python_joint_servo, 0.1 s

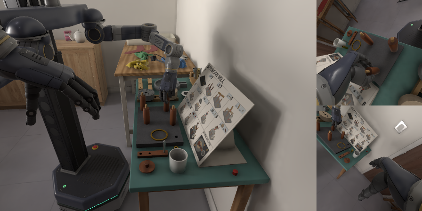R joints 75 90 -42 60 94 -107 -45, 439 -510 1094, 0 0 -100, 82 57 0, 96, tips 15 -12 123, 21 106 124, 4 106 125, -13 107 122, -28 104 102. L joints 24 88 -96 69 108 -70 -56, 522 69 841, 4 26 -96, 13 96 27, 22, tips 15 -29 124, 25 -65 125, 3 -67 126, -10 -41 57, -21 -41 53. Torso joints 498. Base. Camera 707 -766 1301, -23 83 -51, 97 26 -1
right.servo_j([1.313, 1.569, -0.736, 1.050, 1.646, -1.861, -0.777])
right.gripper.move(0.096)
right.move_thumb(0.015, -0.012, 0.123)
right.move_index(0.021, 0.106, 0.124)
right.move_middle(0.004, 0.106, 0.125)
right.move_ring(-0.013, 0.107, 0.122)
right.move_little(-0.028, 0.104, 0.102)
left.servo_j([0.412, 1.530, -1.684, 1.203, 1.884, -1.227, -0.982])
left.gripper.move(0.022)
left.move_thumb(0.015, -0.029, 0.124)
left.move_index(0.025, -0.065, 0.125)
left.move_middle(0.003, -0.067, 0.126)
left.move_ring(-0.010, -0.041, 0.057)
left.move_little(-0.021, -0.041, 0.053)
torso.move(0.498)
base.move(0.000, 0.000, 0.000)

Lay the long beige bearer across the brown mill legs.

right.servo_j([1.314, 1.569, -0.736, 1.053, 1.647, -1.862, -0.775])
left.servo_j([0.384, 1.521, -1.664, 1.159, 1.892, -1.291, -1.119])
left.gripper.move(0.008)
left.move_thumb(0.020, -0.066, 0.107)
left.move_index(0.021, -0.045, 0.117)
left.move_middle(0.005, -0.045, 0.115)
left.move_ring(-0.011, -0.042, 0.056)
left.move_little(-0.021, -0.042, 0.051)
